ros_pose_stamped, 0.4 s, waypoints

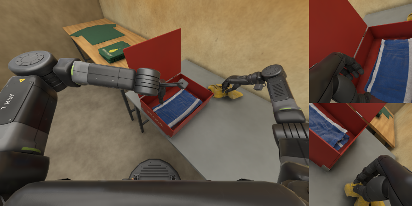R 552 -466 110, 6 5 -100, 69 72 8, 0, tips 16 40 125, 22 53 126, 4 53 125, -13 47 122, -28 49 109. L 409 -40 213, 1 -16 -99, -99 13 -3, 42, tips 15 -18 125, 21 -75 126, 4 -75 125, -13 -76 122, -28 -78 109. Base. Head 0 52. Camera 79 -2 603, 60 0 -80, 0 -100 0
right_pose: {position: {x: 0.5521, y: -0.4661, z: 0.1097}, orientation: {x: 0.374, y: 0.927, z: 0.035, w: 0.019}}
right_gripper: {position: 0.0000}
right_thumb: {thumb_x: 0.0160, thumb_y: 0.0404, thumb_z: 0.1247}
right_index: {index_x: 0.0215, index_y: 0.0531, index_z: 0.1262}
right_middle: {middle_x: 0.0037, middle_y: 0.0527, middle_z: 0.1250}
right_ring: {ring_x: -0.0127, ring_y: 0.0472, ring_z: 0.1216}
right_little: {little_x: -0.0275, little_y: 0.0491, little_z: 0.1093}
left_pose: {position: {x: 0.4089, y: -0.0403, z: 0.2128}, orientation: {x: 0.656, y: -0.750, z: 0.063, w: 0.049}}
left_gripper: {position: 0.0415}
left_thumb: {thumb_x: 0.0151, thumb_y: -0.0184, thumb_z: 0.1245}
left_index: {index_x: 0.0209, index_y: -0.0747, index_z: 0.1258}
left_middle: {middle_x: 0.0043, middle_y: -0.0752, middle_z: 0.1252}
left_ring: {ring_x: -0.0127, ring_y: -0.0756, ring_z: 0.1215}
left_little: {little_x: -0.0280, little_y: -0.0779, little_z: 0.1089}
base: {forward: 0.0000, left: 0.0000, turn_left: 0.000}
head: {pan: 0.001, tilt: 0.900}

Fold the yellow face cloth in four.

right_pose: {position: {x: 0.5273, y: -0.4809, z: 0.1655}, orientation: {x: 0.380, y: 0.921, z: 0.085, w: 0.037}}
right_thumb: {thumb_x: 0.0211, thumb_y: 0.0822, thumb_z: 0.0997}
right_index: {index_x: 0.0186, index_y: 0.0284, index_z: 0.1137}
right_middle: {middle_x: 0.0048, middle_y: 0.0418, middle_z: 0.1198}
right_ring: {ring_x: -0.0126, ring_y: 0.0475, ring_z: 0.1213}
right_little: {little_x: -0.0273, little_y: 0.0492, little_z: 0.1092}
left_pose: {position: {x: 0.4108, y: -0.0271, z: 0.2210}, orientation: {x: 0.667, y: -0.731, z: 0.114, w: 0.088}}
left_gripper: {position: 0.0417}
left_thumb: {thumb_x: 0.0152, thumb_y: -0.0187, thumb_z: 0.1245}
left_index: {index_x: 0.0209, index_y: -0.0747, index_z: 0.1257}
left_middle: {middle_x: 0.0043, middle_y: -0.0751, middle_z: 0.1255}
left_ring: {ring_x: -0.0127, ring_y: -0.0757, ring_z: 0.1215}
left_little: {little_x: -0.0279, little_y: -0.0775, little_z: 0.1089}
base: {forward: 0.0000, left: -0.0002, turn_left: 0.000}
head: {pan: 0.001, tilt: 0.898}
